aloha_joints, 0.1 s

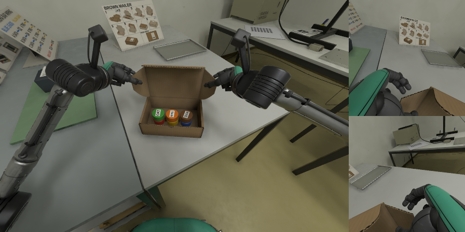R joints 64 55 -52 130 22 -78 126, 586 -136 908, 55 53 -64, 70 -72 0, 42, tips 15 18 124, 24 75 126, 7 75 125, -10 40 66, -21 39 59. L joints 41 35 -20 124 23 -76 92, 608 142 907, 45 -62 -64, -80 -59 1, 43, tips 15 -18 124, 24 -76 125, 6 -75 125, -10 -40 66, -22 -39 59. Torso joints 142. Base. Head 0 34. Camera 201 0 1173, 65 0 -76, 0 -100 0
[0.721, 0.615, -0.353, 2.159, 0.399, -1.319, 1.602, 0.44, 0.015, -0.018, 0.124, 0.024, -0.076, 0.125, 0.006, -0.075, 0.125, -0.010, -0.040, 0.066, -0.022, -0.039, 0.059, 1.121, 0.958, -0.900, 2.262, 0.376, -1.364, 2.202, 0.44, 0.015, 0.018, 0.124, 0.024, 0.075, 0.126, 0.007, 0.075, 0.125, -0.010, 0.040, 0.066, -0.021, 0.039, 0.059, 0.142, 0.000, 0.000, 0.000, -0.002, 0.601]

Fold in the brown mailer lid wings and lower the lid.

[0.707, 0.708, -0.285, 2.102, 0.650, -1.185, 1.424, 0.44, 0.016, -0.018, 0.124, 0.024, -0.076, 0.125, 0.006, -0.075, 0.125, -0.010, -0.040, 0.066, -0.021, -0.039, 0.059, 1.086, 1.105, -0.847, 2.252, 0.541, -1.107, 2.060, 0.44, 0.015, 0.018, 0.124, 0.023, 0.075, 0.126, 0.007, 0.075, 0.125, -0.010, 0.040, 0.065, -0.021, 0.039, 0.059, 0.141, 0.000, 0.000, 0.000, -0.002, 0.602]
